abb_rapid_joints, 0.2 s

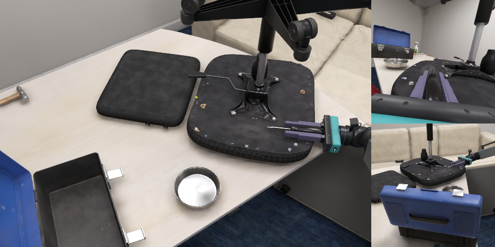R joints 44 63 271 89 -90 63, 740 -296 83, 69 72 -1, 72 -69 0, 32. Torso joints 685. Camera 239 413 1070, 56 -33 -76, -54 -84 -3
MoveAbsJ [44.1,63.0,271.1,89.2,-90.2,62.7], vmax, fine, tool0;
g_MoveTo 31.7;
Set_torso [685.3];

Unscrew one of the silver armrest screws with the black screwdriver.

MoveAbsJ [44.0,64.8,256.3,85.4,-88.5,61.2], vmax, fine, tool0;
g_MoveTo 0.0;
